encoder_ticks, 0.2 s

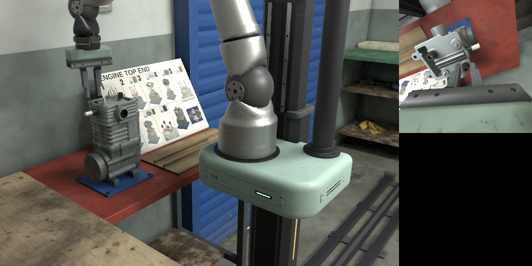R joints 91 14 27 114 -8 54 -133, 206 -400 1007, 0 0 -100, 96 -30 0, 20. Torso joints 501. Base. Camera 806 509 1273, -71 -62 -35, -65 76 -1
3081,2207,2352,3342,1960,2662,534,20,501,0,0,2048

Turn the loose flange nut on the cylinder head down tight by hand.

3087,2208,2359,3341,1958,2662,475,20,501,0,0,2048
